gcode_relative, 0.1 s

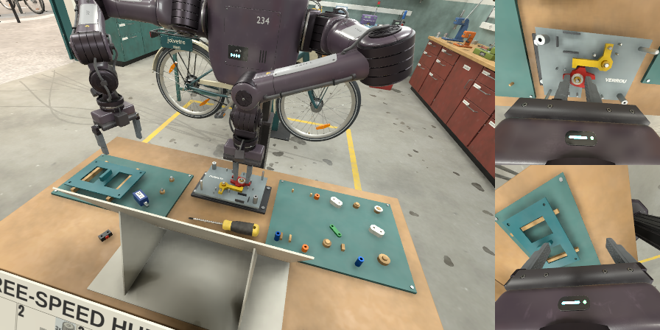R 350 -353 95, -1 0 -100, -94 34 1, 110. L 347 52 56, 0 0 -100, -1 -100 0, 28. Base. Camera 905 165 548, -78 -14 -61, -24 97 8

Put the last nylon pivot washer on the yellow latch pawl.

T2 G91 G1 X0.0 Y4.3 Z10.6 A0.0 B0.0 C0.0 S37.5
